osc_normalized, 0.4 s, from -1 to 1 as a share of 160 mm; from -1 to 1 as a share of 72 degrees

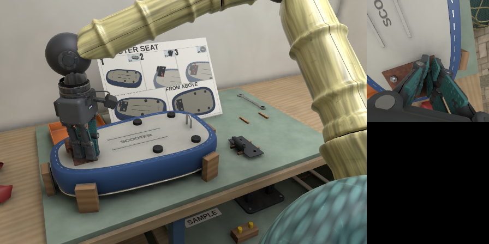R 663 -78 134, 0 0 -100, -52 85 0, 8. Camera 113 211 521, 57 -67 -47, -76 -65 0

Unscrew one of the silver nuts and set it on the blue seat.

[0.004, -0.004, 0.008, -0.003, -0.008, 0.656, 1.00]
